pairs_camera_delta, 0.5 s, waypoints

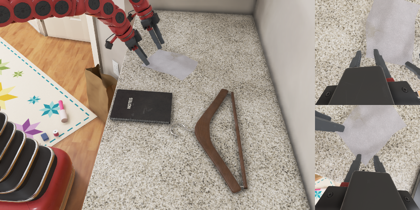R -50 -190 1217, 47 54 70, 22 69 -69, 34. L 13 -271 1298, 42 73 55, -27 67 -69, 33. Camera 757, 1 -71 -70

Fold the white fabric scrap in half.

R: position x=-1 y=+10 z=+19 rotation rx=-0.1 ry=+0.4 rz=-0.4 grip=-13 | L: position x=-2 y=+20 z=+9 rotation rx=+0.5 ry=-0.1 rz=+0.2 grip=-12
